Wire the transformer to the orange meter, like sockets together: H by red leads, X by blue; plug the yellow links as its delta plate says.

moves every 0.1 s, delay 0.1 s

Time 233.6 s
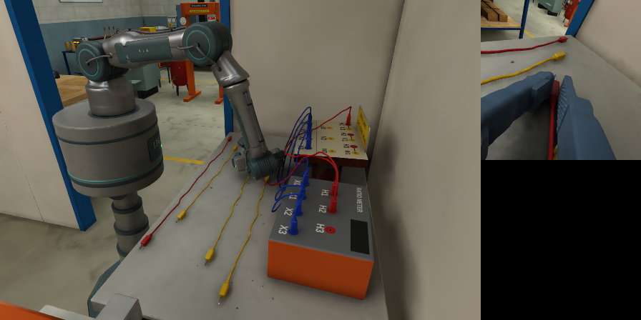C528 R501631509480533592595485526011e475525467

R496467499493496496500
R494457499490493494500
R493448499486490491500
R493443499483488489500
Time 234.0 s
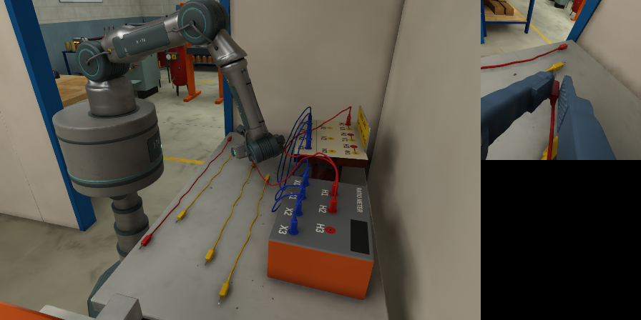C528 R499619508477542588593483532011e472508470

R496442497481488487500
R502444495480488486500
R516450492480488485500
R529456490479488484500
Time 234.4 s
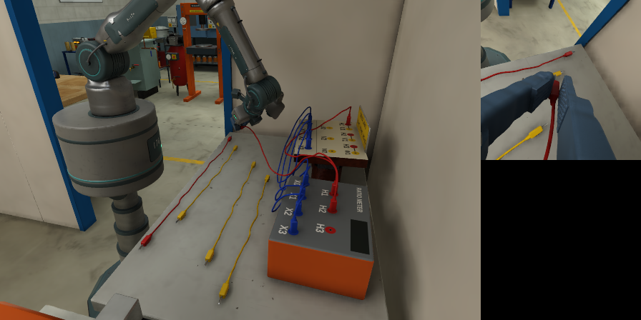C528 R498596507475568569583478552011e459478482

R540463487479488483500
R546468485480489481500
R550471483480490480500
R552472482480490479500
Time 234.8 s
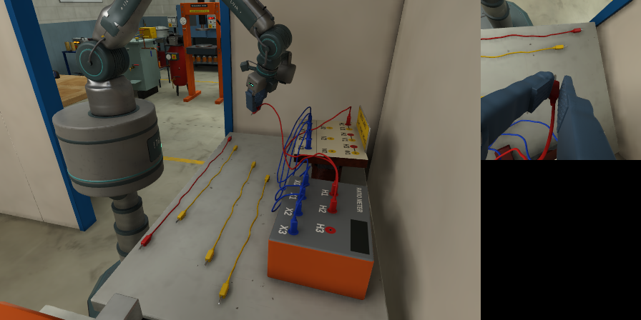C528 R511582502482587545569479569011e450465493

R554474483481490479500
R556475483482490478500
R558476482483491478500
R559477482485491479500
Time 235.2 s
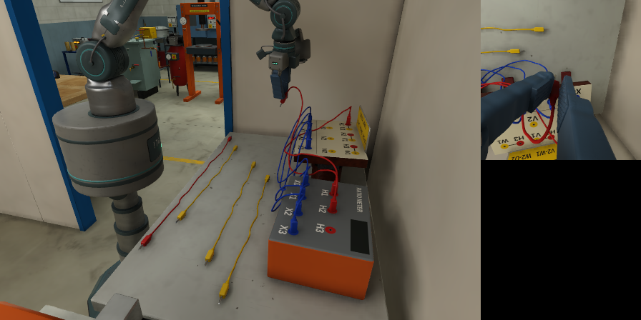C528 R536569494507599515551483585011e447462499

R560479483486492481500
R561483483488493483500
R559492484492496488500
R555504485497498494500
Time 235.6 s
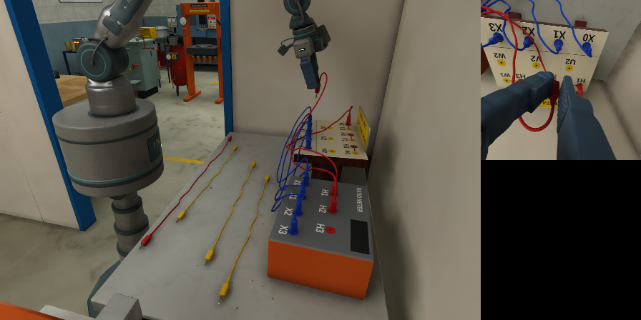C528 R560560486532595498537490593011e452465500

R546522487499499497500
R535537490
R520545494
R509544497
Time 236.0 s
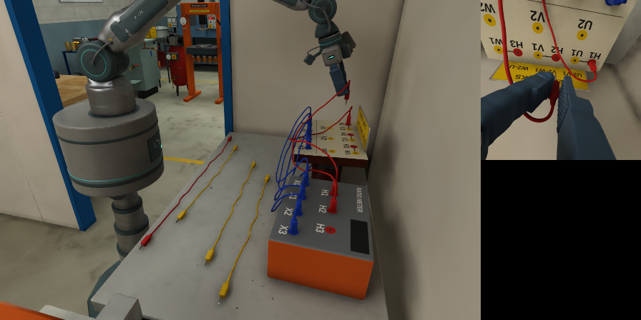C528 R580567481537593495534491594011e465481497

R502537499
R500528500
R499518500
R498511500
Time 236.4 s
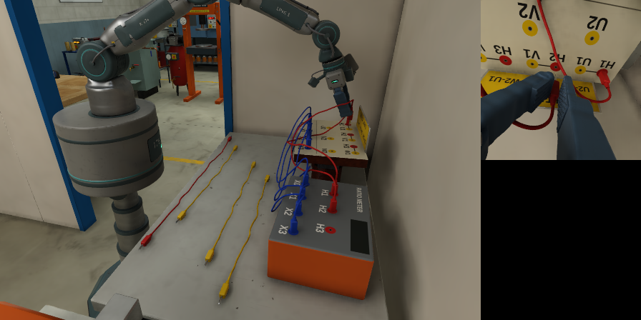C528 R584583480538593495534491594011e471489496

hold
R498500501
hold
hold
R502504500
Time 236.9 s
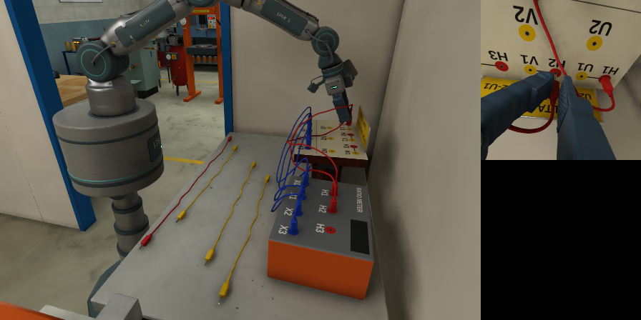C528 R584586480538593495534491594011e471490496

R504508500
R505509500
R504505500
R501504500
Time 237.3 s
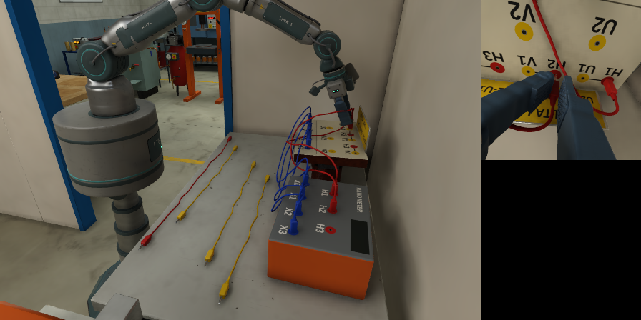C528 R585589479537593495534491594011e473494496

R499504500
R498505501
R498506501
R498505501
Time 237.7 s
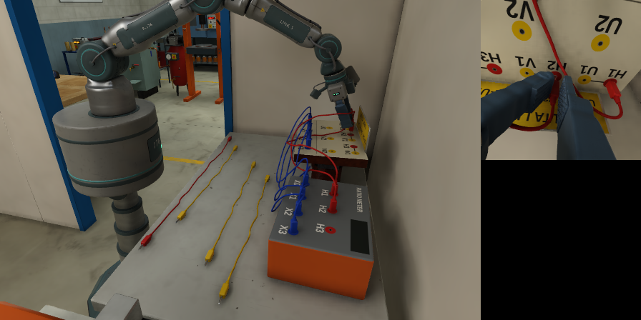C528 R586591479538593495534491594011e474495496

hold
hold
hold
R498505501
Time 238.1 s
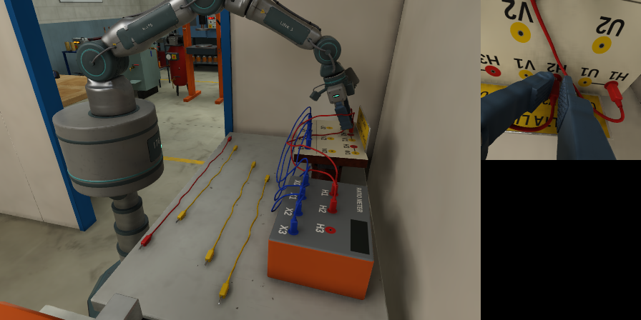C528 R586592479538592495534491594011e474495496

R498510501
R498513501
R498516501
R498517501
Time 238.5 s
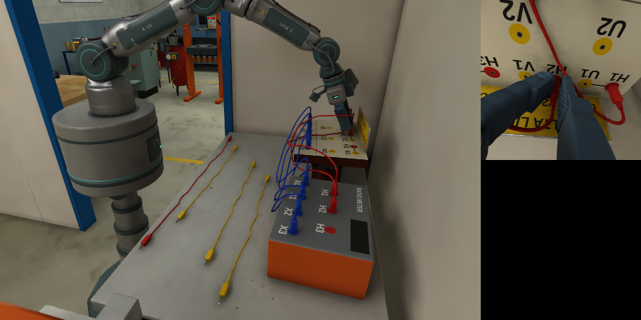C528 R586593479539592495534491594011e474496496

R497516501
R497514502
R497513502
R497507502
R497502502
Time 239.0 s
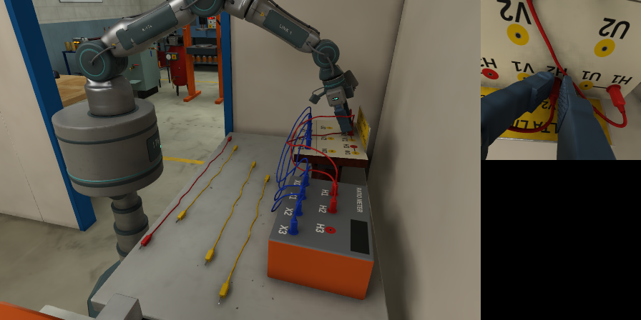C528 R586594479539592494534491594011e475497496

R497499502
R497497502
hold
hold
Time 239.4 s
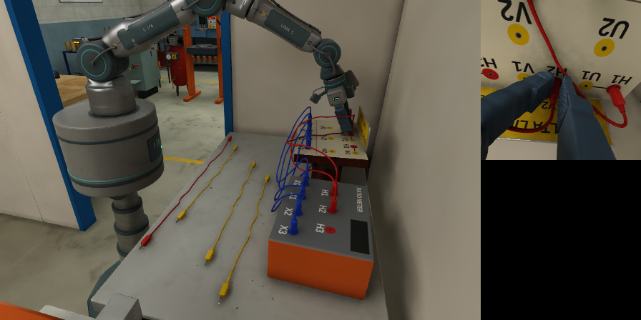C528 R586594479538592495534492594011e475496496

R497497502501500500510
R497497502501500500509
hold
hold
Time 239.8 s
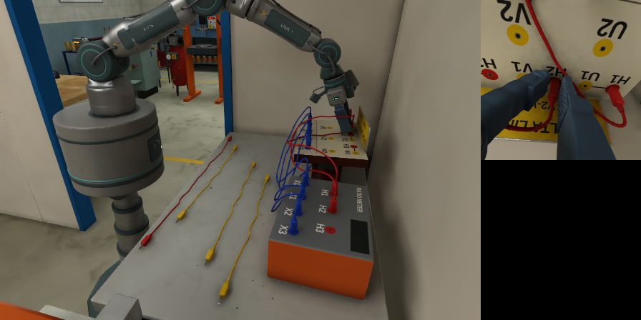C528 R586594479538593495534491594021e474496496

hold
hold
R497494501
R494486501
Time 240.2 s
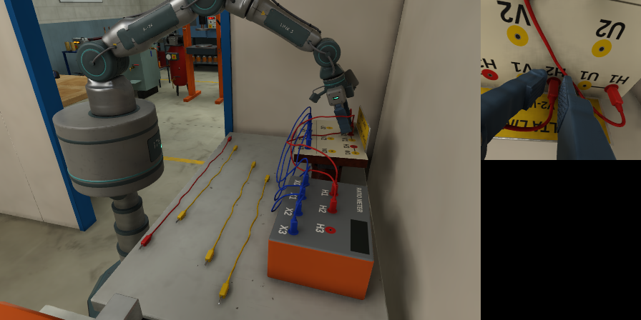C528 R586593479537593496534491594020e474496496

R487476498498500502500
R477469495496499505500
R464465490494497509500
R452465486491496513500
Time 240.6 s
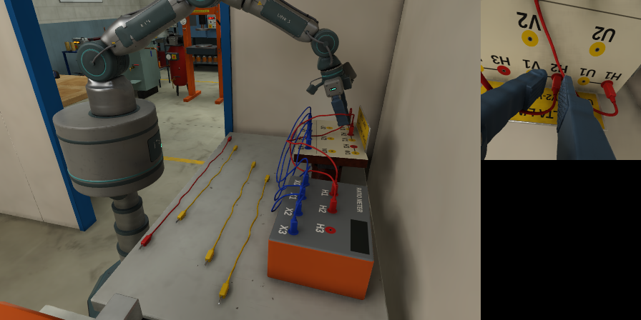C528 R581586479535594493534494594020e471489496

R444468482489495517500
R440473480488494519500
R438478477487493521500
R437481476487492523500
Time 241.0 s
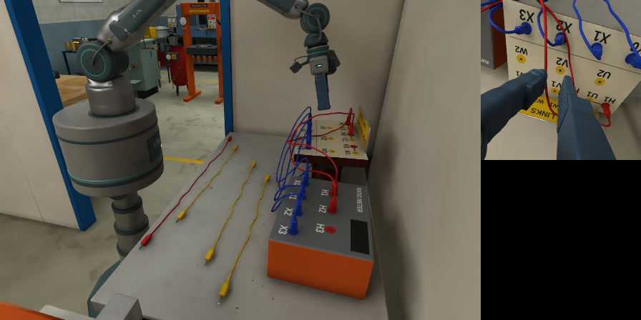C528 R560573472516597482526513596020e461476498

R437485475487491524500
R437488474488491525500
R438491473489490525500
R439494471489489526500
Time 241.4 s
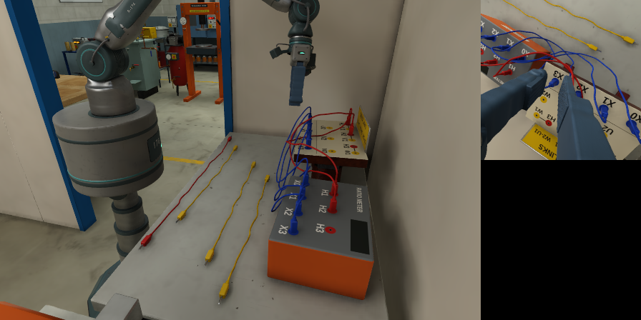C528 R538568463492594468510533594020e455469498

R440499470489489526500
R442504468490488526500
R444508467492487526500
R446512466493486526500
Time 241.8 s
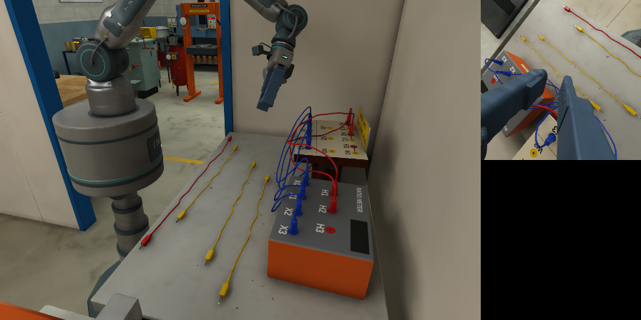C528 R510567450465579450478545587020e453467497

R449516466493486525500
R451519465494485525500
R452523465495485524500
R453525464497484523500
